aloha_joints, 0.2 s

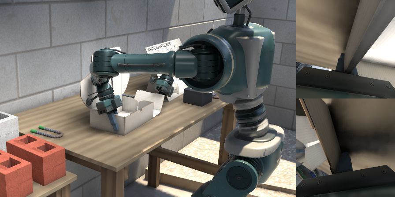R joints 80 56 -108 90 -60 51 -167, 455 -219 798, -3 55 -84, 5 -84 -55, 0. L joints 87 23 -112 75 -67 82 -131, 441 130 810, -41 -1 -91, 5 -100 0, 9. Torso joints 369. Base. Camera -423 1324 1398, 49 -82 -30, -85 -53 4
[1.511, 0.410, -1.962, 1.309, -1.173, 1.427, -2.291, 0.08, 1.393, 0.981, -1.878, 1.574, -1.045, 0.886, -2.922, 0.00, 0.369, 0.000, 0.000, 0.000]

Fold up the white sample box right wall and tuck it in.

[1.499, 0.399, -1.962, 1.290, -1.167, 1.433, -2.307, 0.06, 1.407, 0.985, -1.877, 1.589, -1.052, 0.892, -2.902, 0.00, 0.369, 0.000, 0.000, 0.000]
